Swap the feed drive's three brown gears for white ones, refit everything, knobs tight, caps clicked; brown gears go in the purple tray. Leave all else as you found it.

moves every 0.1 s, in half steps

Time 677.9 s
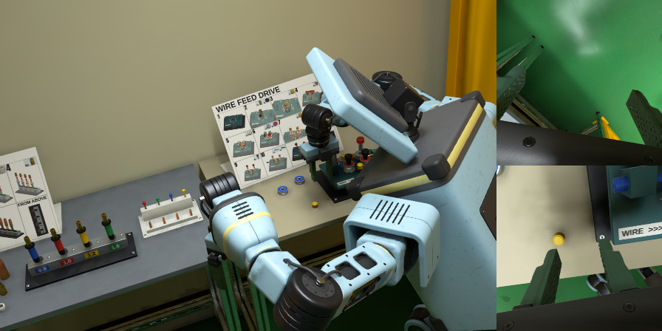C533 R526753614499600501594501535042e587708660 L463719481500600500446500416110e500680415

R568448559
R571456562498502499500
R574466564
R577478567
R576492568
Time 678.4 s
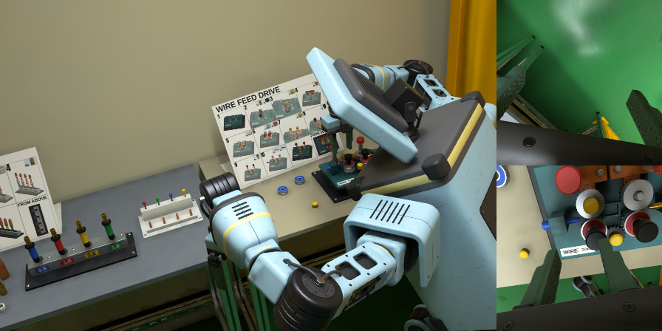C533 R546742631499600500594501534042e613705665 L463720481501600500446500416110e500680415

R573508566
R561516554
R542520537
R522516520
R508508509
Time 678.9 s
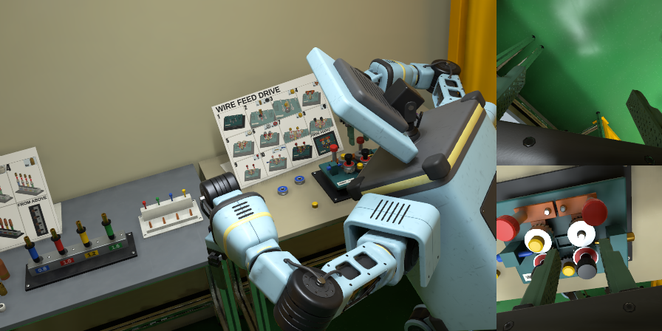C533 R560746643499600500594501534042e632708664 L463719481500600500446500416110e500680415

R502502501
hold
hold
R500522500
R500544500
R501554498
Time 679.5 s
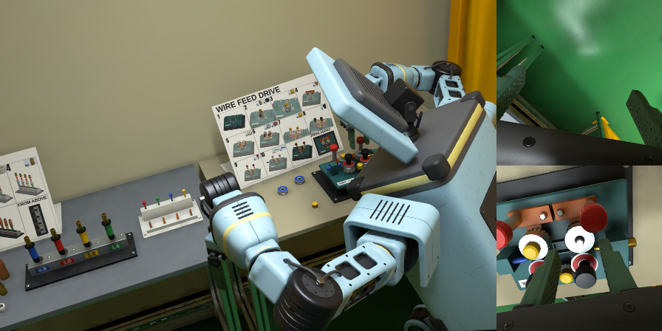C533 R560751643500600500594500534042e633710664 L463720481500600500446500416110e500680415

R501550498
R500538500
R500524500
R500512500
hold
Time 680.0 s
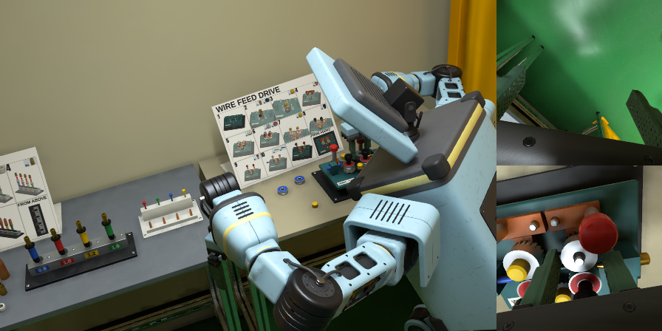C533 R560760643500600500594500534042e634712663 L463719481500600500446500416110e500680415

hold
R500498500500500500460
R500498500500500500460
R500500500500500500460
hold
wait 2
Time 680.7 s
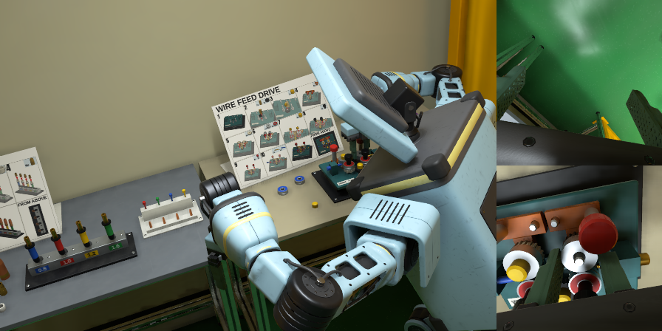C533 R560759643500600500594500534036e634712663 L463719481500600500446500416110e500680415

R500484500e497488500
R500466500
R500442500
R496428499
R478436492500506500500
